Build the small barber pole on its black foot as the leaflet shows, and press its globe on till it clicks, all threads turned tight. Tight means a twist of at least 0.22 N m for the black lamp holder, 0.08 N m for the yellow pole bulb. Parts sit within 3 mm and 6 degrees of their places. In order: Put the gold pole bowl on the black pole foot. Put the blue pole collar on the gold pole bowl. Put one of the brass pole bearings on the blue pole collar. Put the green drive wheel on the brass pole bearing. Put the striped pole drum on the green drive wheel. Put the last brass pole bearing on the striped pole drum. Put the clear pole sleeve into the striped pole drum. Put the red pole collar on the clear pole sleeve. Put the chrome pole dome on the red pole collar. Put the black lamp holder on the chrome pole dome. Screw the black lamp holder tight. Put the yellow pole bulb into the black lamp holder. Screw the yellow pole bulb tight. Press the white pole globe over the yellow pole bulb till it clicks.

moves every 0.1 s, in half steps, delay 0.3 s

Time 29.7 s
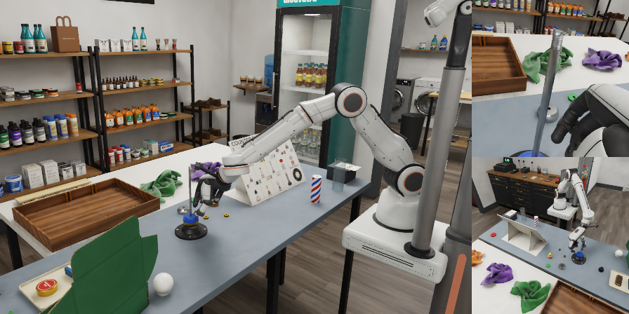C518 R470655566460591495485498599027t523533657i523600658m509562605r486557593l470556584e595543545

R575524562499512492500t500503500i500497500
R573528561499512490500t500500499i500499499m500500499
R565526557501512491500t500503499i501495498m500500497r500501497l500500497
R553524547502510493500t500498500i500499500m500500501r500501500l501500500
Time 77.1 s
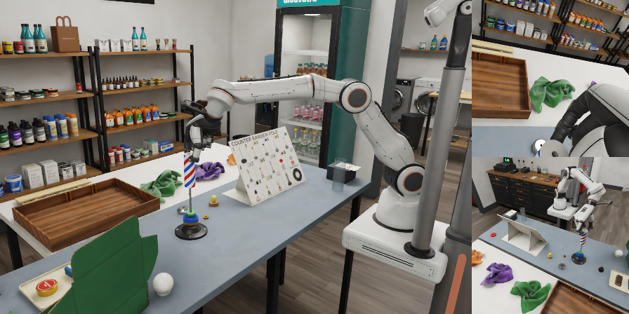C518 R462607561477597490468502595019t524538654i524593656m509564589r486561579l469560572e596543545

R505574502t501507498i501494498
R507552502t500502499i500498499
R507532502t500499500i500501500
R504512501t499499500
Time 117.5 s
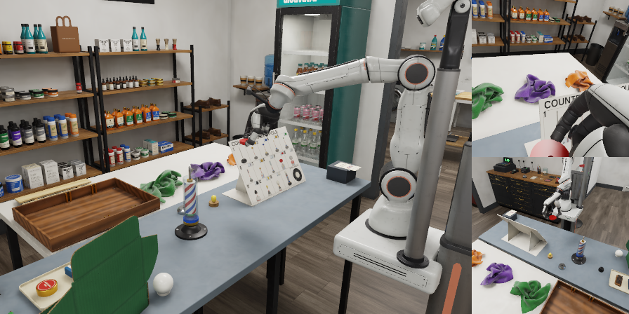C518 R510600601462592497494501600033t522529661i522603662m509564589r486561579l469559572e633523529

B501562499
Rt502513497 B501557499
B501550500
B501542500
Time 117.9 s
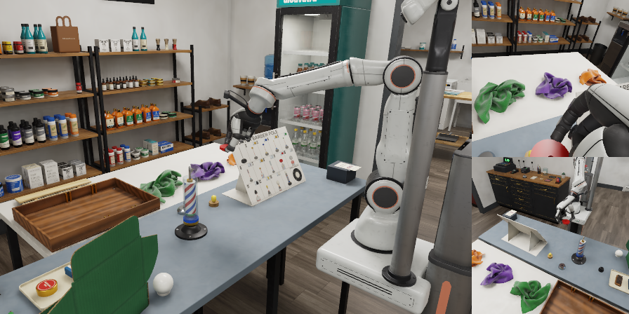C518 R490600580462592497494501600033t522529661i522603662m509564589r486561579l469559572e613523508

B500533500
B500521500
B500509500
hold
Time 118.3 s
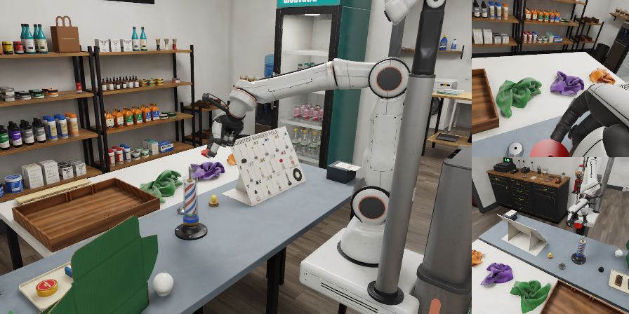C518 R476600565462593497495500600033t523529661i522603662m509564589r486561579l469559572e601523495

hold
hold
hold
hold
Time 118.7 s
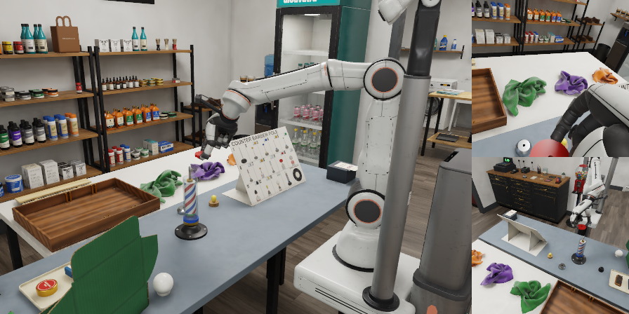C518 R474600563462592497495501600033t523530661i522603662m509564589r486561579l469559572e599523493

hold
R500508494
R495520487
R495524485
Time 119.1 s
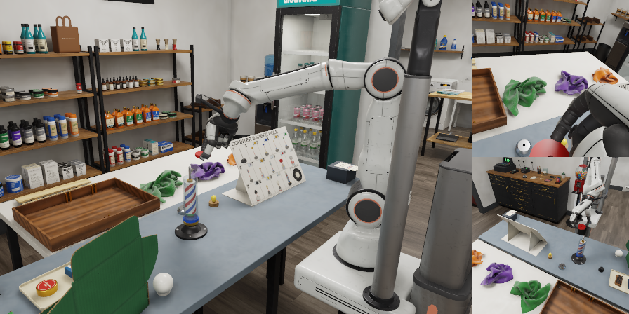C518 R474600562462592497494501600033t523530661i522603662m509564589r486561579l469559572e599523493

R495520487
R499512492
hold
hold
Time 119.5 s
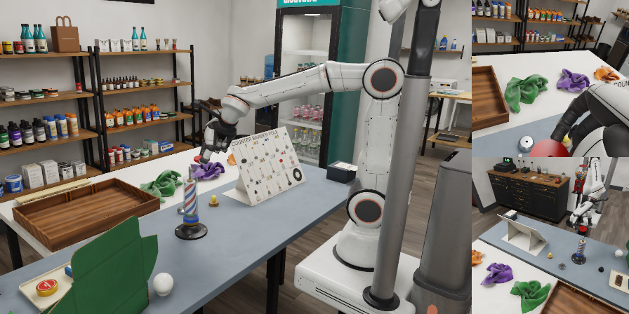C518 R473605560462592497494501600033t523530661i522603662m509564589r486561579l469559572e598523493

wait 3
R503498503
R504500505
hold
hold
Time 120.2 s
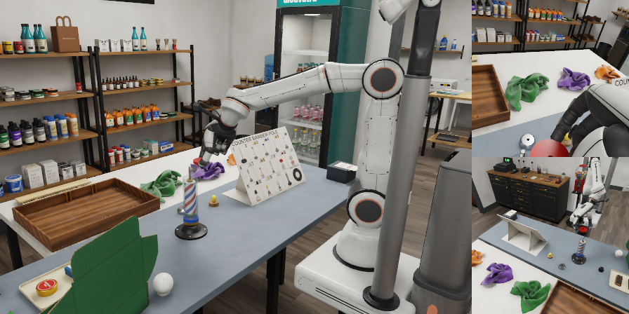C518 R473605559462592497494501600033t523530661i522603662m509564589r486561579l469559572e598523493

hold
R489498500
R475500502
R465504504
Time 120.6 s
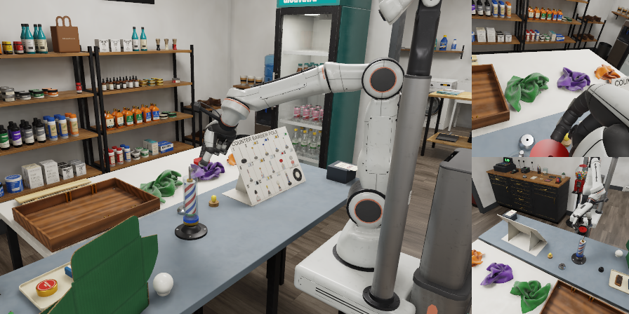C518 R473606560462592497494501600033t523530661i522603662m509564589r486561579l469559572e598523493

R463504503499500503500
R467502501
R475500502
R488502502
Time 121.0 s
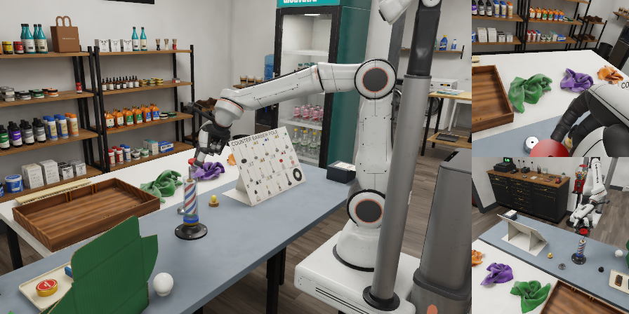C518 R466606560462592497494501600033t523530661i522603662m509564589r486561579l469559572e591524496

R498506501
R502508499
R504508499
R502508499
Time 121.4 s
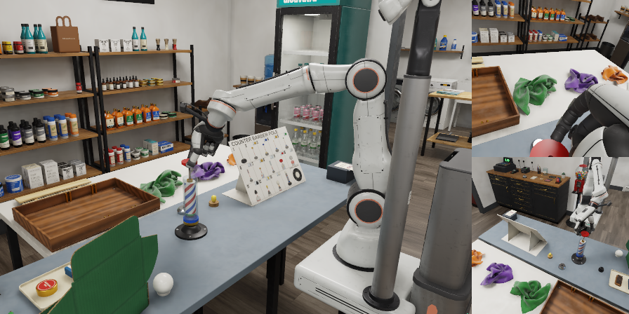C518 R462607561461592497494501600033t523530661i522603662m509564589r486561579l469559572e588524497

R503508501
hold
hold
hold
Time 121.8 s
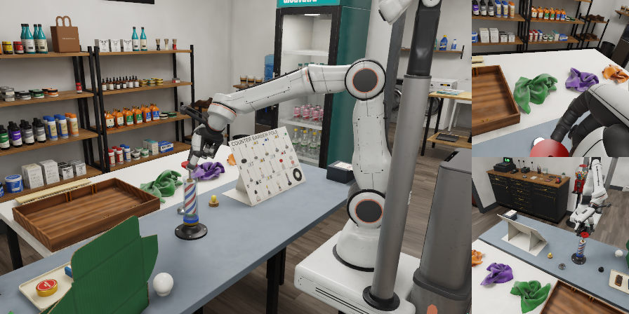C518 R462610561461592497494501600033t523530661i522603662m509564589r486561579l469559572e587524497

R502516499
R502532499
R502540499
R504538501t501510498i501491497
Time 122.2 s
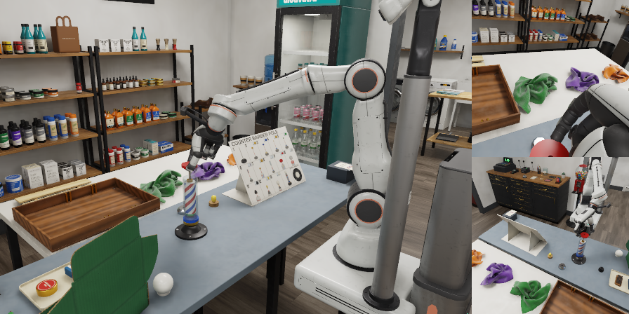C518 R462612560461592497494501600033t523530661i522603662m509564589r486561579l469559572e587524497

R504530501t500503499i500497499
R504520501t500499501i500500501
R502510499t500499503i500501503
Rt499498505i500501505
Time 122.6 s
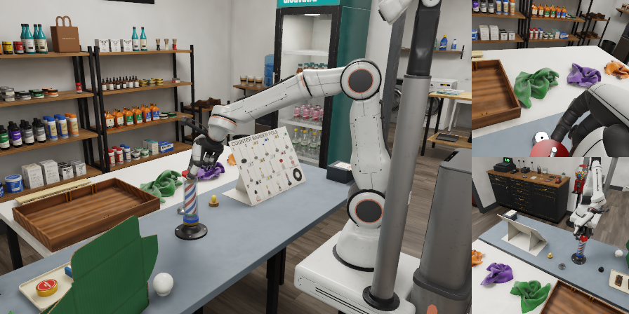C518 R462620561461592497494501600034t523529661i522604662m509564589r486561579l469559572e585525498

Rt499499505i500502506
Rt500499504i500502506
R503494501t500498504i500502503m500499504r500499502l500499502
R503476501500498500500t500498502m500498509r500495505l500499504
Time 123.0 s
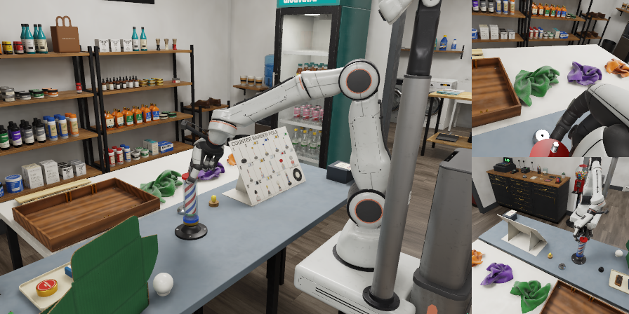C518 R462621560461592497494501600038t522526667i522606669m509564589r486561579l469559572e584525498

R501454504500496500500i499501499m500497511r500497508l500498504
R498430511500488500500m500499510r500499505l501498508
R493420522500480500500r500500503
R489430536499472498500i500501500m500501504r500500503l500501504
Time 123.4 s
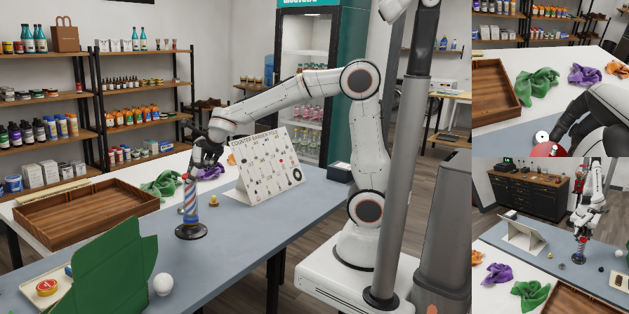C518 R462616561461592496493501600039t522524670i522608671m509562598r486557585l469558576e586525498

R487452547499466498500t499502496i500498496r500500507l501499503
R485478559500464500500t500502500i501497500r500500505l501499502
R484500567501466502500t499500499i500499498r500500503l501499502
R483528570501466502500t500502499i500498499
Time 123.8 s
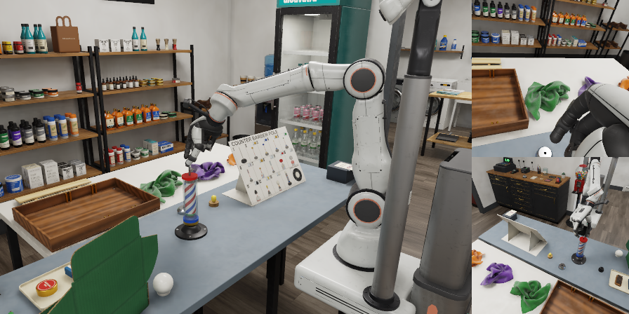C518 R459602567464593489474502596038t522525669i521608669m509562605r486557591l469557583e587524499

R482550574501466502500t501508498i501493498m500500497r500500498l500500498
R483572572501470502500t500500497i500501499m499500500r500500501l501500500
R485588565503472501500t500502499i500498499m500500499r500500499l500500499
R486598556503474501500t500496499i500504500m500500502r500500501l500500501
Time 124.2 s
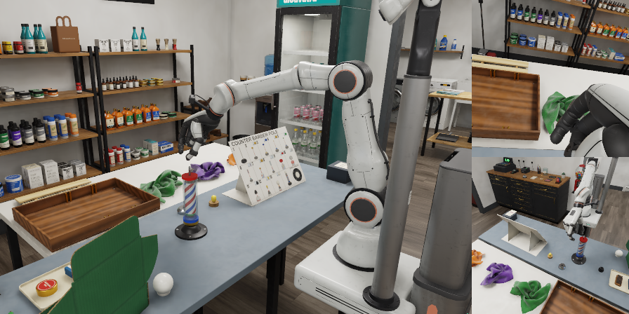C518 R455607581469593479449502586033t522529667i522603667m509562604r486557593l470556584e578528509

R490602548501474502500i500503500
R497606544501474504500
R500608540501474504500
R503608537501472502500
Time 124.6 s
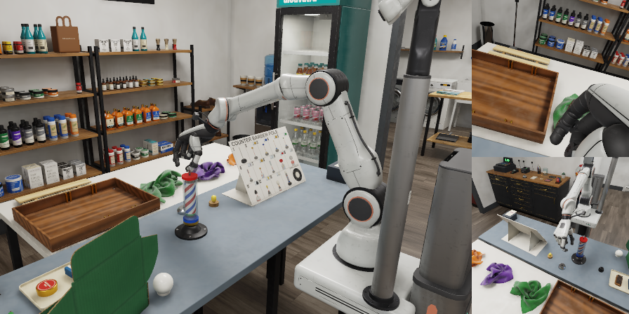C518 R451627594475593474431502573035t522527665i522606667m509562605r486557593l469555584e566536523

R505606532503472501500
R507592525503476501500
R507570519501482502500
R505540509501488502500
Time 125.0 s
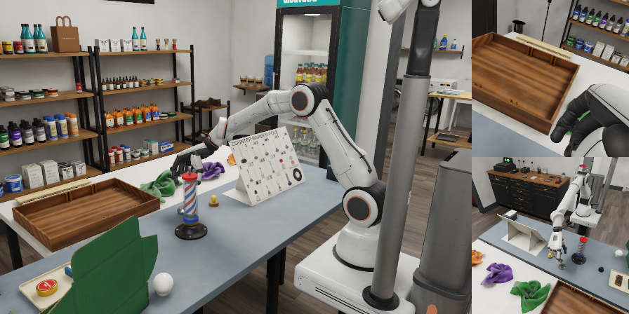C518 R451653603482594470416501554037t522527665i522607667m509562606r486557593l469556585e558548538

R505518502500496500500
hold
R502498499
hold
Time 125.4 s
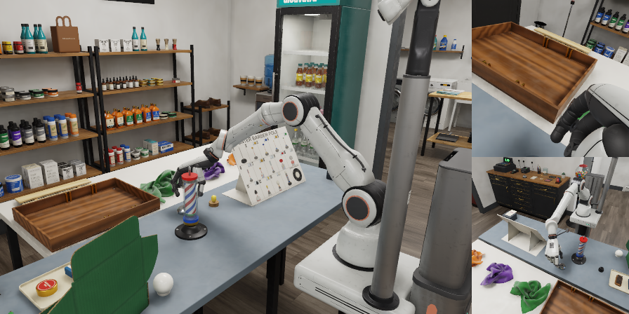C518 R452660605484593468412501548037t522527665i522607667m509562606r486557593l469556585e555555544

R501508496
R499524490
R498536488
R496536489
R496532489
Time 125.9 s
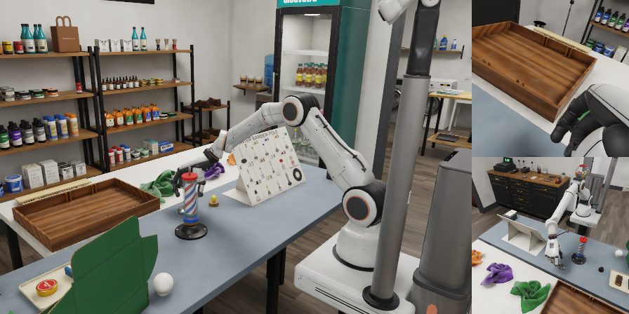C518 R452662604484594469412501548037t522527665i522607667m509562606r486557593l469556585e555555544

R496530489
R499526490
R500524494t500500499i500499499
R501516497t502506490i502494490
